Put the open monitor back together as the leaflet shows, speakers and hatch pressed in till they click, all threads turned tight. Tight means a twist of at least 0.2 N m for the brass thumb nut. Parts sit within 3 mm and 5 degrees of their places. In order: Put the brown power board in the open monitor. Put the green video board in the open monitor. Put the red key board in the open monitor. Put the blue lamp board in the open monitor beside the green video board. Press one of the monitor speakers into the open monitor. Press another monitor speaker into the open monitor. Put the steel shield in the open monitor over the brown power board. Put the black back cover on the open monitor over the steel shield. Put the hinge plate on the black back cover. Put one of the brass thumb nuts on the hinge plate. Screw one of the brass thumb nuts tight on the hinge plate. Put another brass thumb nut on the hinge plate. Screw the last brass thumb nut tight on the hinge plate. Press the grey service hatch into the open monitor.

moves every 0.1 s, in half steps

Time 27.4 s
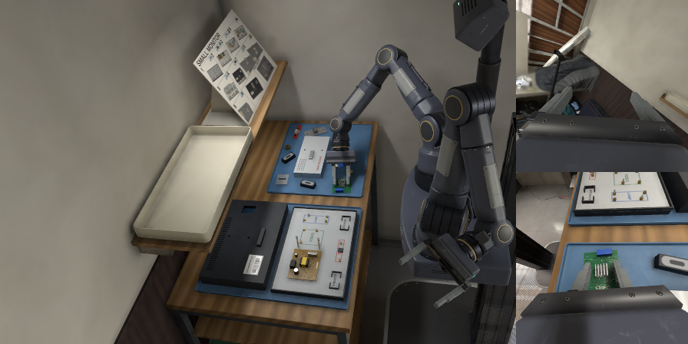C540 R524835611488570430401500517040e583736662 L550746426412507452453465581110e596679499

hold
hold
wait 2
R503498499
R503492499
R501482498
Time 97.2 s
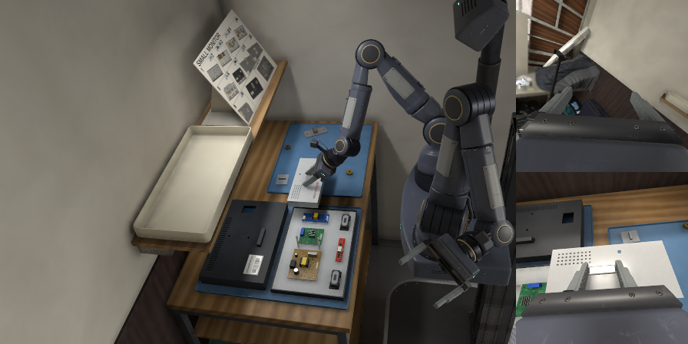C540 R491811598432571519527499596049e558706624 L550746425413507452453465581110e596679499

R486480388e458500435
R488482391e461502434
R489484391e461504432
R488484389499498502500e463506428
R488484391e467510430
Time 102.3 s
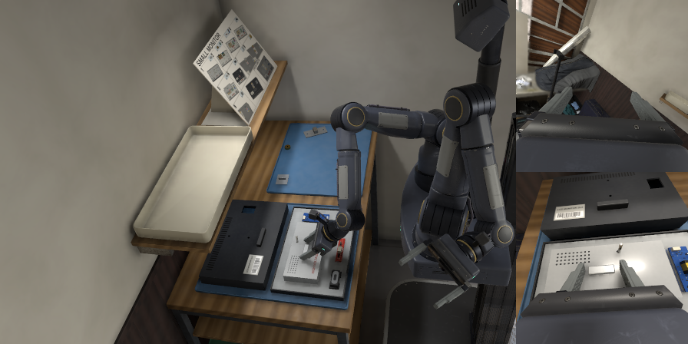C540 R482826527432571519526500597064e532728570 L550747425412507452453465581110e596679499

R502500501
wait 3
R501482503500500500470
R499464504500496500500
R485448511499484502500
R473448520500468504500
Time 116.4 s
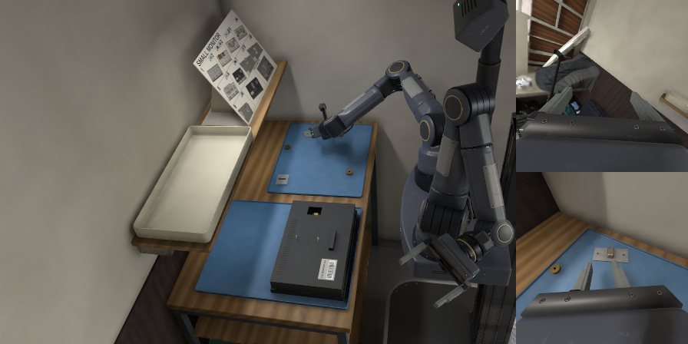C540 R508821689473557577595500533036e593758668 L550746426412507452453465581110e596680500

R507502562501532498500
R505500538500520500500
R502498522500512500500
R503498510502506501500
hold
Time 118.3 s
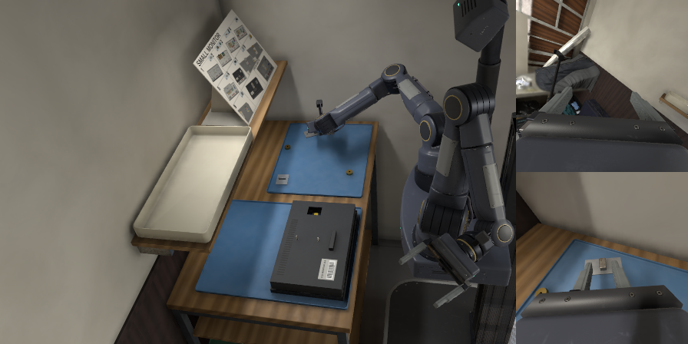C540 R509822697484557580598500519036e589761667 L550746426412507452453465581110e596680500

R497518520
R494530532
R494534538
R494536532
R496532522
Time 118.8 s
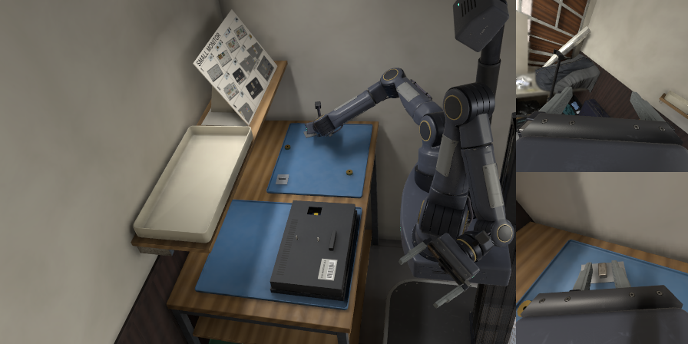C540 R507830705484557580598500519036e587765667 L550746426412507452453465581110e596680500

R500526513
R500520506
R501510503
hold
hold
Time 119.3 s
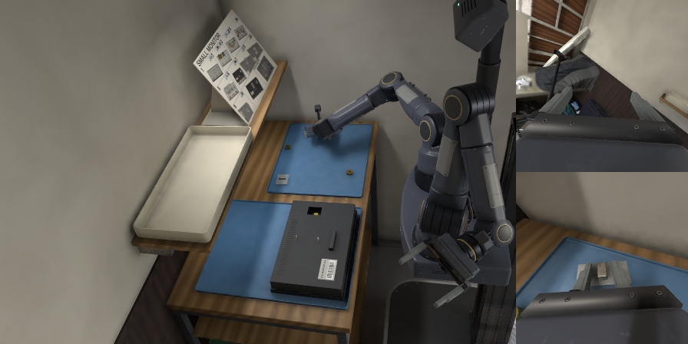C540 R507835707484557581598500519036e587768667 L550746426412507452453465581110e596680500

hold
R501496498500500500465
hold
hold
R501498498
hold
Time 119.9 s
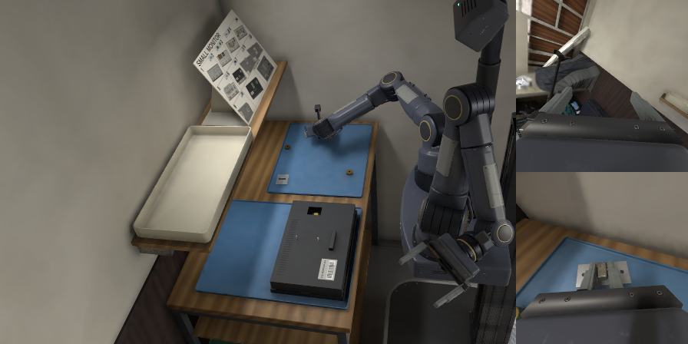C540 R507834707484557580598500519018e587768667 L550746426412507452453465581110e596680500

hold
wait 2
R501494498
R501488498
R501476498
R501466498
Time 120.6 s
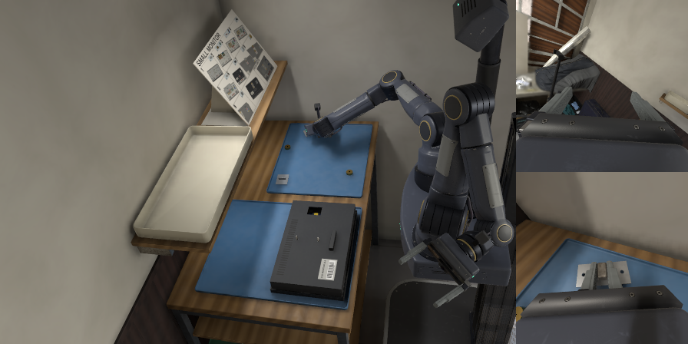C540 R506832707484557580598500519017e587767667 L550746426412507452453465581110e596680500

R503464499
R503470497
R503480499
R501488498
hold
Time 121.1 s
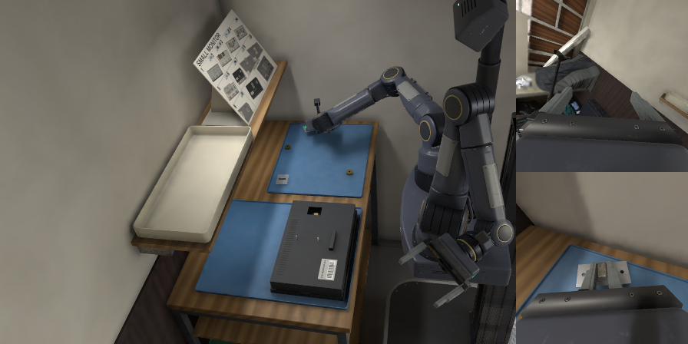C540 R507827707484557580598500519017e588763667 L550746426412507452453465581110e596680500

hold
R497496480500490500500
R492494459500480500500e518498503
R489490434500470500500
R484488417500462500500
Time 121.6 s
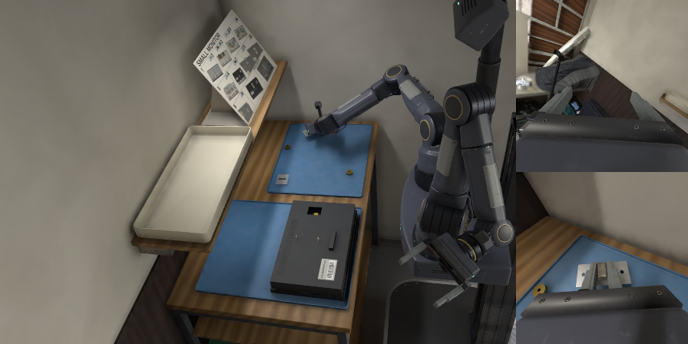C540 R505826697472558577594500535017e591762668 L550746426412507452453465581110e596679499

R480486399502452501500
R479484390500448500500
R477484380500444500500
R478486383500446500500
R479486379500444500500
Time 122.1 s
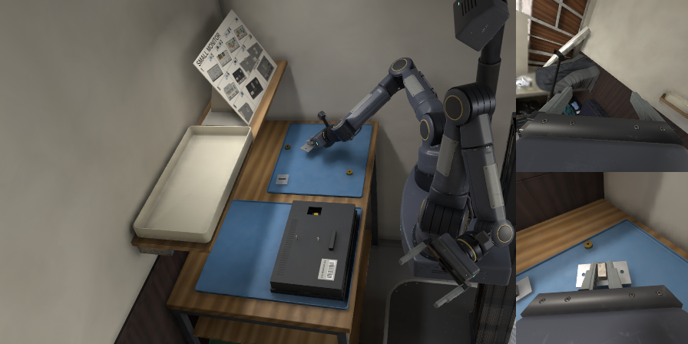C540 R499823668440557556568500573017e596756669 L550746426413507452453465581110e596679499

R480486382500444500500e515488501
R480486377500444500500
R482486378500446500500
R482486376500444500500
R482486376499442502500
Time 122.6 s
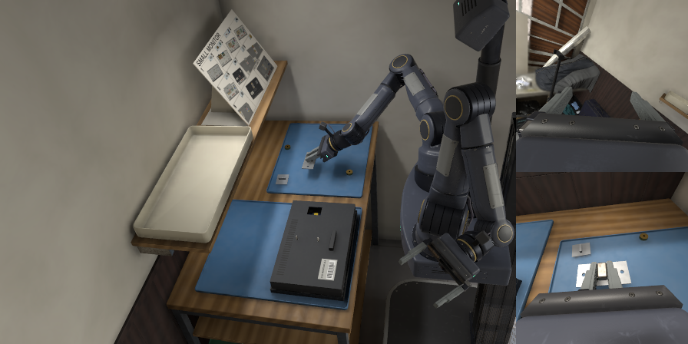C540 R494820637421557520525500597017e597752668 L550746426413507452453465581110e596679499

R484486379499444502500
R485486375500444500500
R488486374500444500500
R489488376500444500500
R491488381500446500500
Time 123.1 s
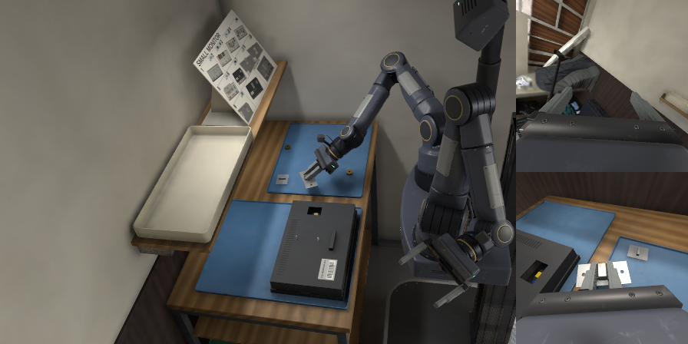C540 R491817605421557480475500597017e588747666 L550746426412507452453465581110e596679499

R490486379500446500500
R493488378500444500500
R493488378500444500500
R496488381500446500500
R495488376500444500500
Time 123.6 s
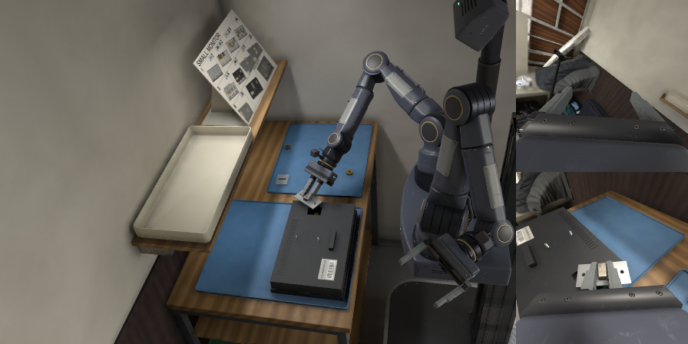C540 R489815574440557444432500573017e570738656 L550746426413507452453465581110e596679499

R496490381500444500500
R496490385500446500500
R498492392500450500500
R500494404500454500500
R502498426500464500500
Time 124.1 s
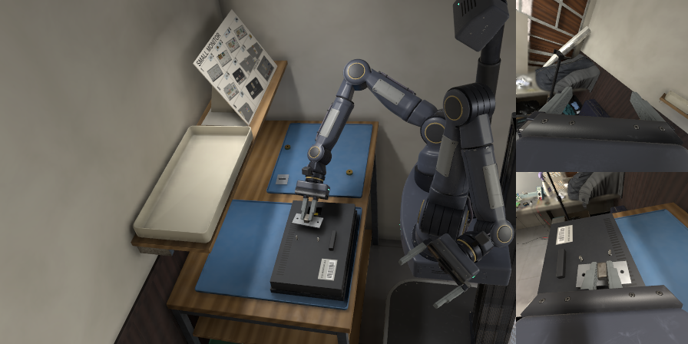C540 R488813547471557424407500536017e549732638 L550746425413507452453465581110e596679499

R503498448500474500500
R502500467500484500500
R501502481499492502500
hold
hold
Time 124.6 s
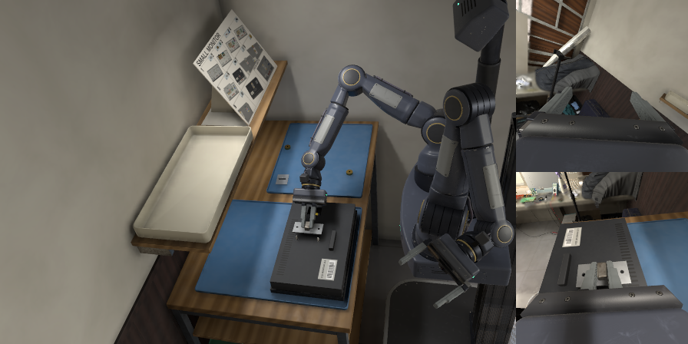C540 R488814540478557421404500526017e544733631 L550746425412507452453465581110e596679499

R503498499500500500500
hold
hold
R502498501
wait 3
R502498501
hold
hold
R502498501
hold
hold
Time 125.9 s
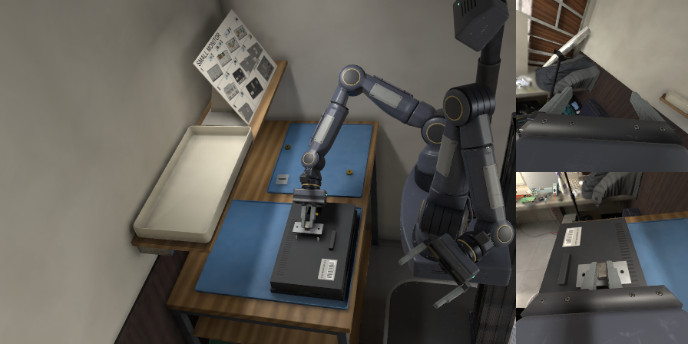C540 R488814540478557421403500526017e544733631 L550746425412507452453465581110e596679499

R500498489
R496500475
R494502466
R492504469500500500500
R495506479
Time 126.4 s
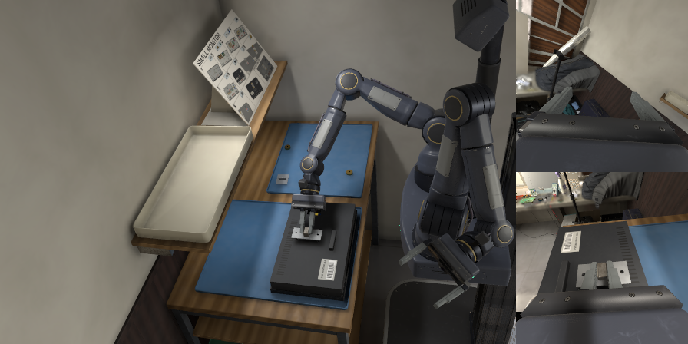C540 R486815534479557421403500526017e541734627 L550746425412507452453465581110e596679499

R500508489
R501508496
R503508499
R502512501
R502516501e496520505
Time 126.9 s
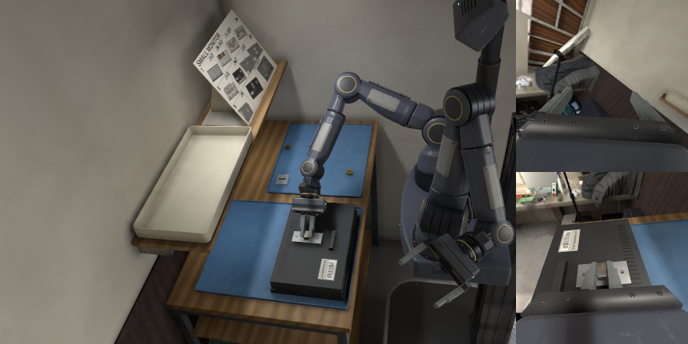C540 R486818533479557421403500526017e539737627 L550746425412507452453465581110e596679499

R502516501e497522507
R502514501
hold
R502502501
hold
hold
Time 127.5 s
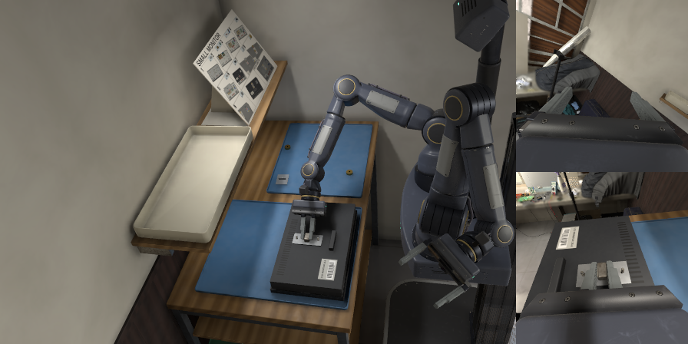C540 R486820533479557421403500526017e539740628 L550746425412507452453465581110e596680500

hold
R502502501500500500515
hold
hold
hold
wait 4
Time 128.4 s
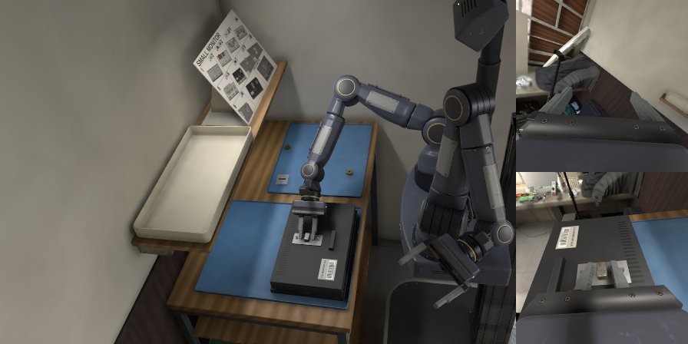C540 R486821533479557421403500526032e539740628 L550746425412507452453465581110e596680500

R502480501
R500464504500500500507
R501462532500506500500
R500474564500514500500
R498486596500520500500
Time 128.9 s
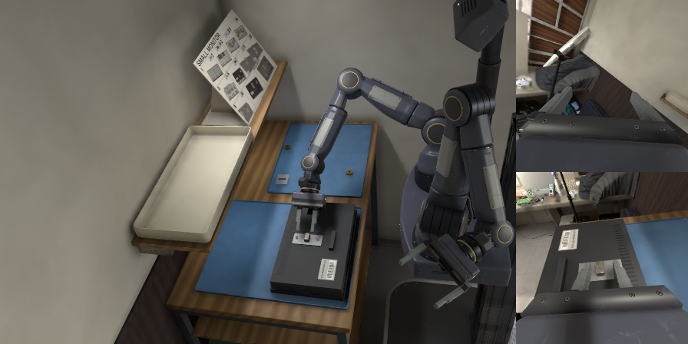C540 R486815539475557422405500530039e543734631 L550747425412507452453465581110e596680500

R499494611500522500500
R498498619500524500500
R499500617500522500500
R498502619500524500500
R498504619500524500500
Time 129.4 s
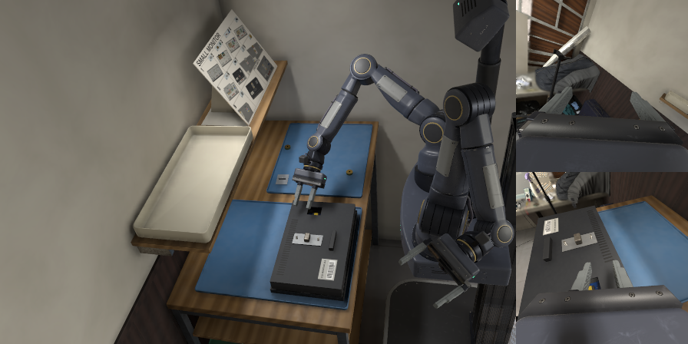C540 R485814569460557429413500549039e559732647 L550746425412507452453465581110e596680500

R499504617500524500500
R497506621500524500500
R498506619500524500500e558512539
R498506619500524500500e554512533
R498506619502524501500
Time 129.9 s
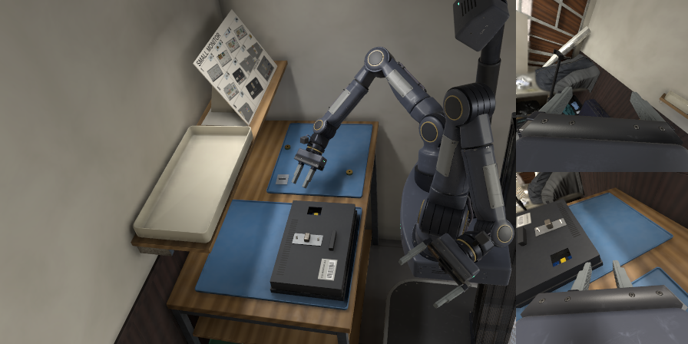C540 R484816597447557437424500565039e573734657 L550746426412507452453465581110e596680500

R497508621502524501500
R499508617500524500500
R499508617500524500500
R500508615500524500500
R499508617500524500500
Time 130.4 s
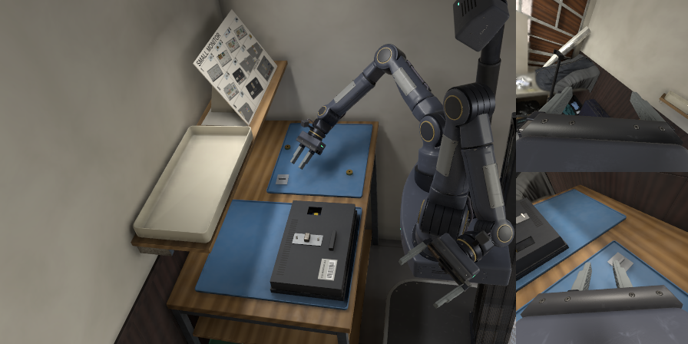C540 R483818631434557452441500581039e583735661 L550746426412507452453465581110e596680500

R499508617500524500500
R498508619502524501500
R499508617502524501500
R500508620500524500500e511526511
R501508611500522500500
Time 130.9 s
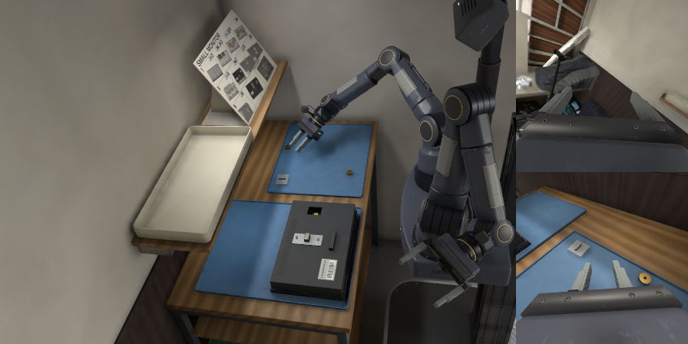C540 R482821662425557467460500591039e586740663 L550746426412507452453465581110e596680500

R500506607500522500500
R501504584502518501500
R501504565502514501500
R500502539500508500500
R500500523500506500500
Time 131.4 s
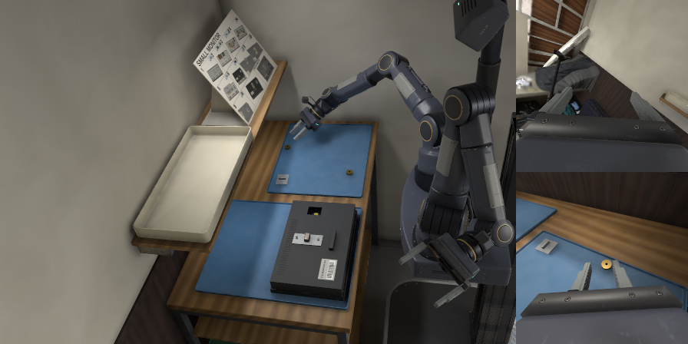C540 R482823683421558477473500596039e585745665 L550746426412507452453465581110e596680500

R500498511
hold
hold
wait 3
R500496496
hold
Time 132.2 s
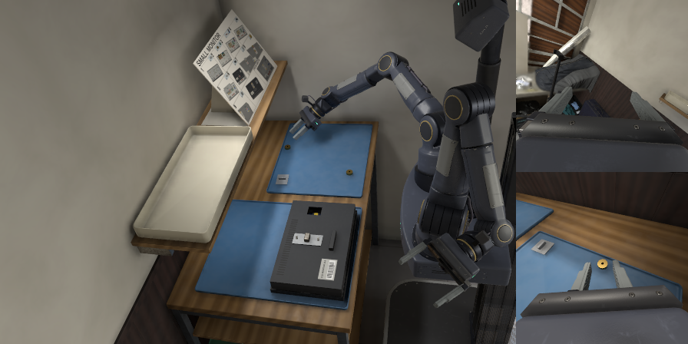C540 R482823684421558479474500597039e585745665 L550746426412507452453465581110e596680500

hold
hold
R491508495
R481518493
R468530488
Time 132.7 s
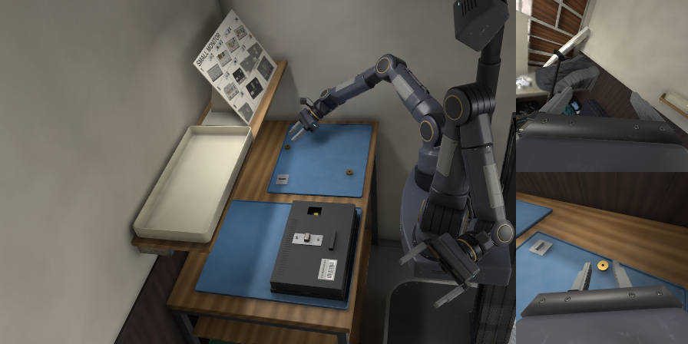C540 R479826683421558479474500597039e583747664 L550746426412507452453465581110e596680500

R463534486
R468536488
R478532492
R487528495
R493520495
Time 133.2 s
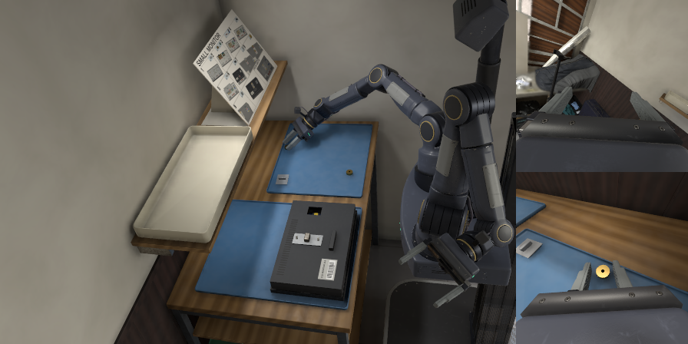C540 R472834681421558479474500597039e576756663 L550746426412507452453465581110e596680500

R499510497
hold
R501498498
hold
hold
hold
R503496499500500500461
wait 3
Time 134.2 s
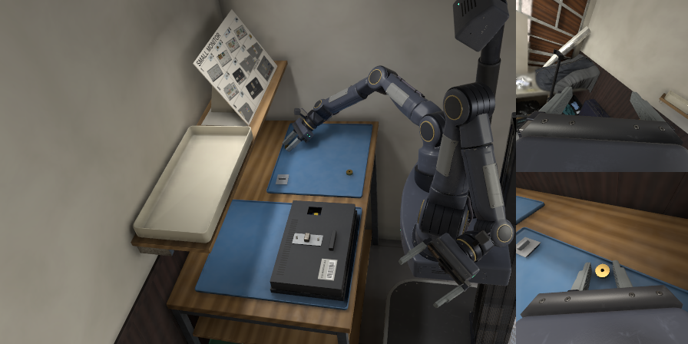C540 R472835681421558479474500597035e576757663 L550746426412507452453465581110e596680500

hold
hold
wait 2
R501494496
R501488498
R501476498
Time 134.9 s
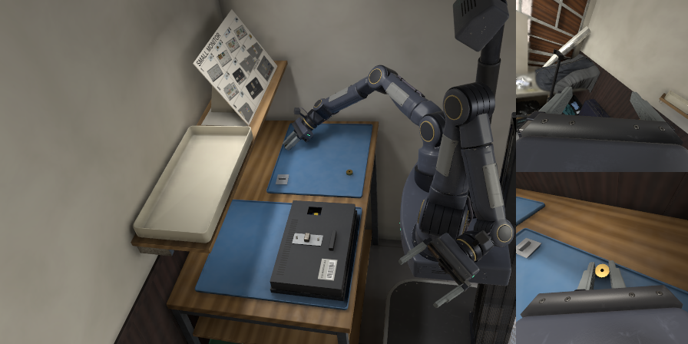C540 R472834681421558479474500597025e576757663 L550746426412507452453465581110e596680500

R501468498
R501466498
R501472498
R503480499
hold
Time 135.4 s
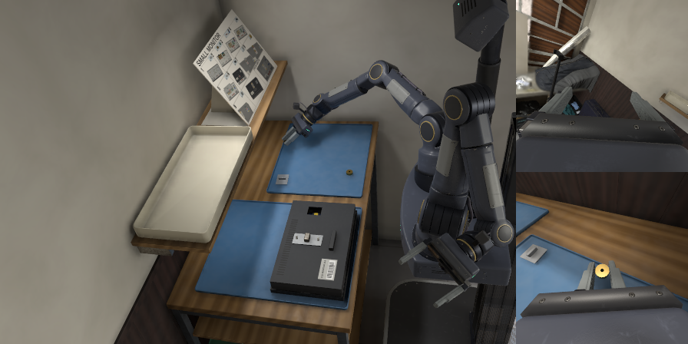C540 R472828681421558479474500597025e576751663 L550746426412507452453465581110e596680500

R503494499
R501496498
hold
R500496487500498500500
R503494469500494500500
R502490443502488501500
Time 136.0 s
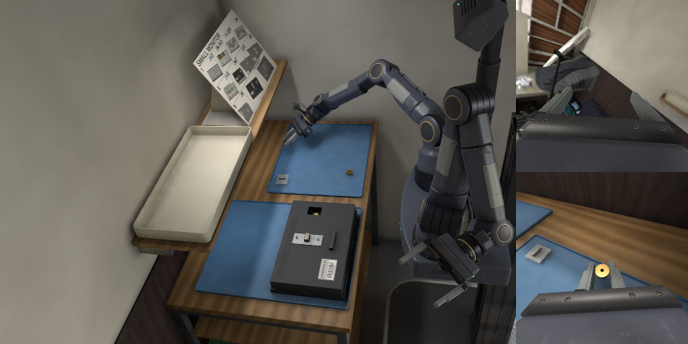C540 R472827677422558476471500596025e577750663 L550746426412507452453465581110e596680500

R504486420502484501500
R504484403500480500500
R505484389500476500500e505478498
R504484380499474502500
R503482377499474502500
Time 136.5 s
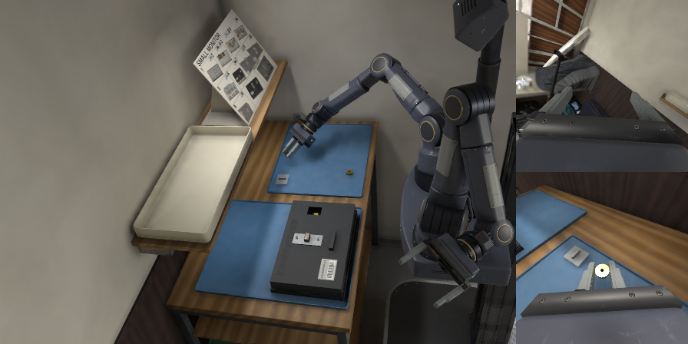C540 R473824651427557462454499589025e578744662 L550746426413507452453465581110e596680500

R505482378500474500500
R504482380500474500500
R506484382500474500500
R505484378498474499500
R506484382498474499500
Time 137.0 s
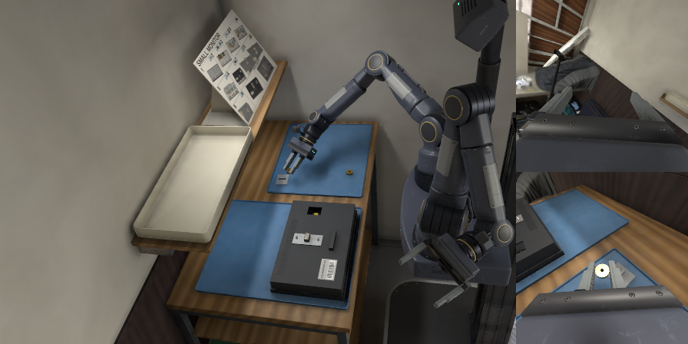C540 R474820621438557446435500576025e573739658 L550746426413507452453465581110e596680500

R506482381500474500500
R508484383500474500500
R508484381500476500500e464492476
R506486382500476500500e460496474
R506486382500474500500
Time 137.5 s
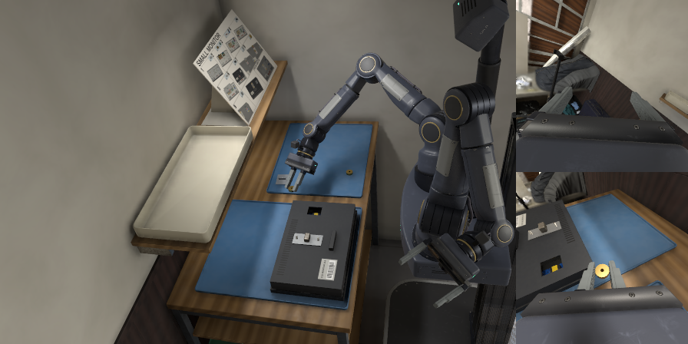C540 R476817590451557434419500559025e564736652 L550746426413507452453465581110e596680500

R508486383500474500500
R508486381500474500500
R508486381500474500500
R507488385500476500500
R507490390500476500500
